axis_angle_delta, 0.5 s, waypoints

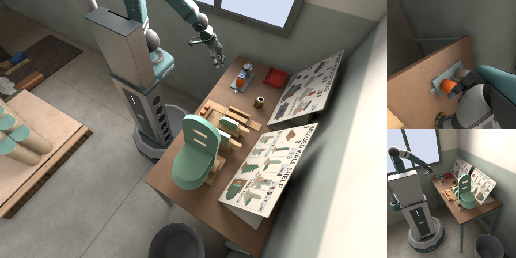R 193 -360 184, -38 -59 -71, 90 -5 -44, 24, tips 15 19 125, 16 72 126, 6 43 74. Base. Camera -534 -697 900, 40 29 -87, 56 -83 -2

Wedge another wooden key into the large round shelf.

position: -8.7 -1.5 -1.7; rotation: 0.07 -0.34 -0.94 33.2; gripper: 1.9; thumb: 0.0 0.4 -0.1; index: 0.0 -0.1 -0.1; middle: 0.0 0.1 0.0
base: 0.0 0.0 0.0
